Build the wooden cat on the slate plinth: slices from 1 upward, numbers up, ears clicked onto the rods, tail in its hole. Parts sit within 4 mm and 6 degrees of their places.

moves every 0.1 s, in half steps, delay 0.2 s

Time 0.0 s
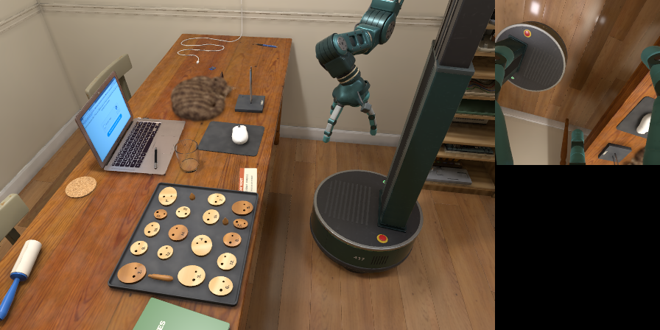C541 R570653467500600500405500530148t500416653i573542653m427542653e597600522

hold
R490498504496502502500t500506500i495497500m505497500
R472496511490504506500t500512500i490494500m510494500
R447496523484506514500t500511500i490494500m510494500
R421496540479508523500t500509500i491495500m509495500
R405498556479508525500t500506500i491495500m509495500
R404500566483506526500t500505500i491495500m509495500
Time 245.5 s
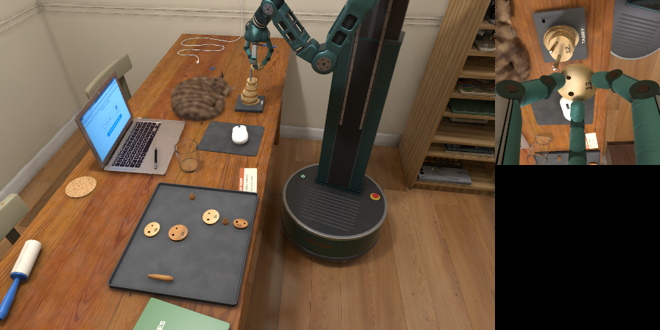C541 R506652576500600500573500431035t500475653i524514652m478513653e567638552

hold
hold
hold
hold
hold
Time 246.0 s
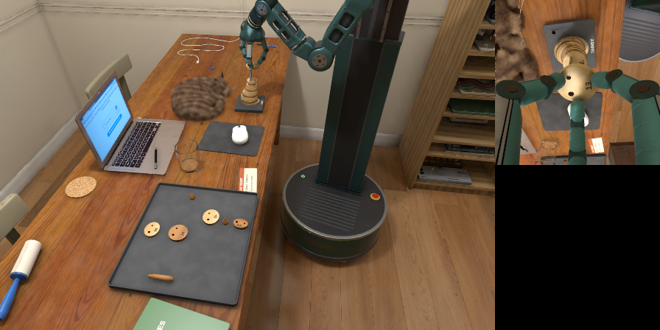C541 R502655582500600500572500431035t500475653i524514652m478513653e565637554

hold
R498504500
R498508500
R500510500
R500510500
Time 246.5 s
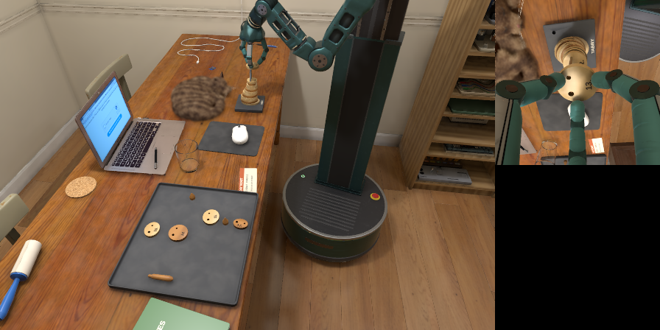C541 R502655582500600500572500431035t500475653i524514652m478513653e565637554

R500510500
R500512500
R500512500
R500510500
hold
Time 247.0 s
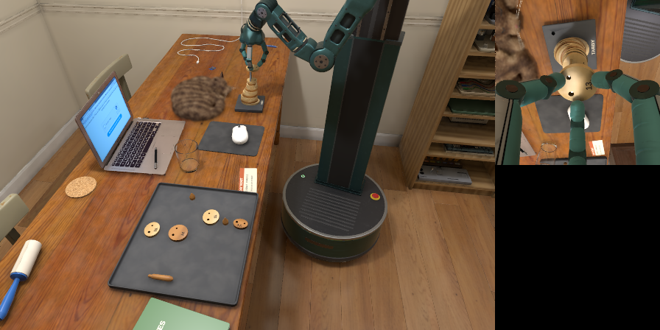C541 R502657582500600500572500431035t500475653i524514652m478513653e566638553

Rt500508497i490494496m510494496
Rt500506498i492495497m509495497
hold
R498510500
R498530500
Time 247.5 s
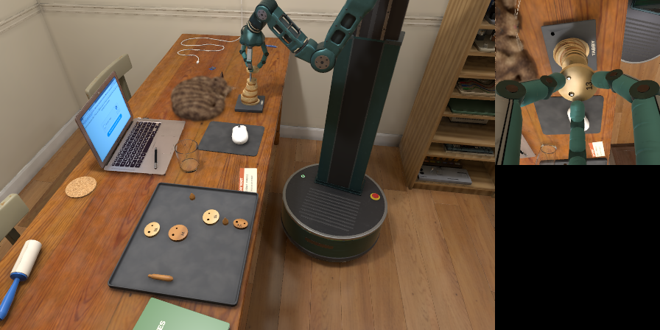C541 R502659582500600500572500431035t500475653i524514653m478513652e567638553

R498546500
R500548500
R500536500t500505498i493496497m507496497
R500518500t500500499i497498498m503499498
Rt500495499i501501499m497502499
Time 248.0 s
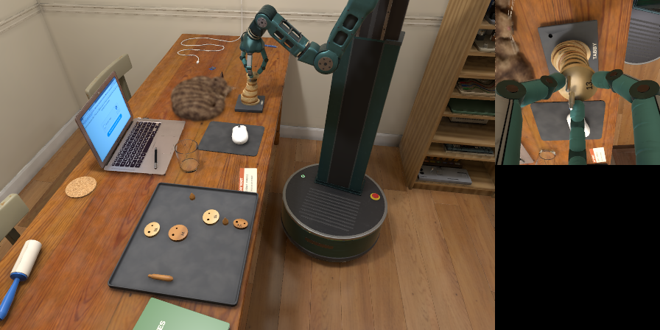C541 R502666582500600500572500431035t500475653i524514653m478513653e570639552

Rt500494500i503502500m495503500
Rt500494500
Rt500497501
hold
hold
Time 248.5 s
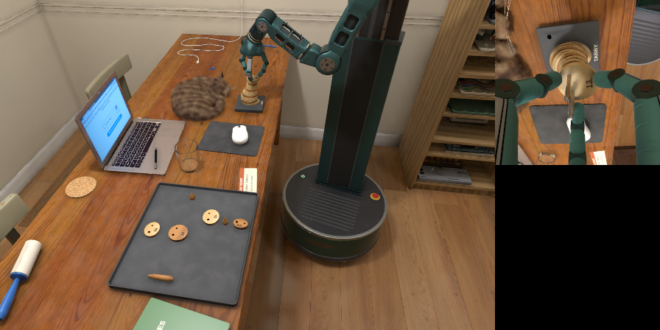C541 R502669582500600500572500431043t500470652i526515652m474515652e571640552

R500478500
R500452496t500498500i502501500m498501500
R496424486500502502500
R493414470500502506500
R485438436500506510500
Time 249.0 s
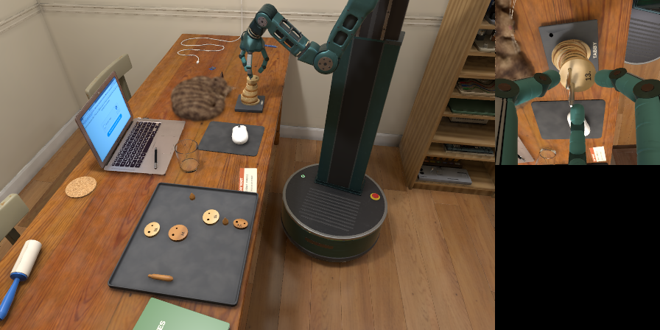C541 R502662581500600500572500431047t500468653i528516653m472516653e570639552

R478472404498510514500
R475500387496520512500
R475512385492526510500
R477520386490530508500
R477526388490530510500
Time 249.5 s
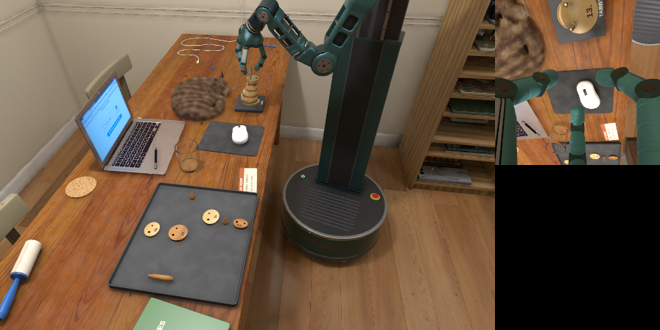C541 R497652561490599500564506423050t500467653i529517653m471517653e565638546

R473530391490524514500
R469534391488516518500
R468538393486510520500
R470542397487510522500
R482548400484516516500
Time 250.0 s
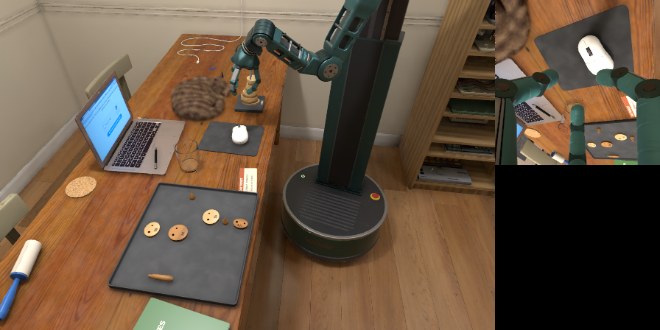C541 R489660533477597494546506412050t500467653i529517653m471517653e566638536

R494552408484522508500
R504548426486530498500
R509544446488534490500
R511538462490536484500
R511538472492536482500
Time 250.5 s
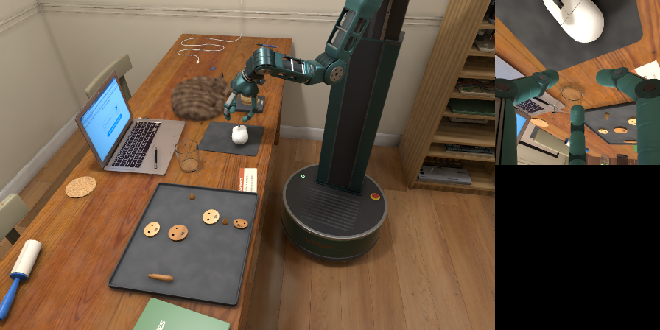C541 R486672510468594489528499404050t500467653i529517653m471517653e567637529

R511536476494536482500
R507536478496534484500
R504534482498526488500
R502532486500514492500
R502520492500506496500
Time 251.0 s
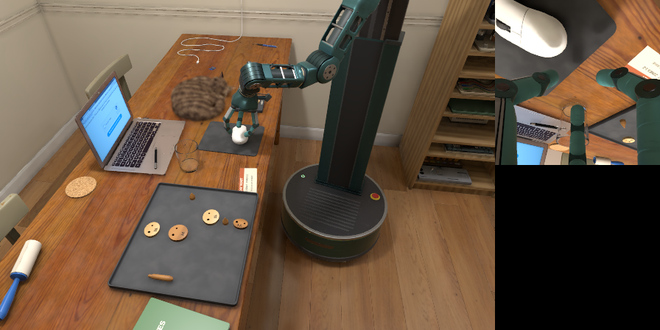C541 R489682503478597492497491400050t500467653i529517653m471517653e559632522

R500506496
hold
hold
B502500500
B509500500
B519500500
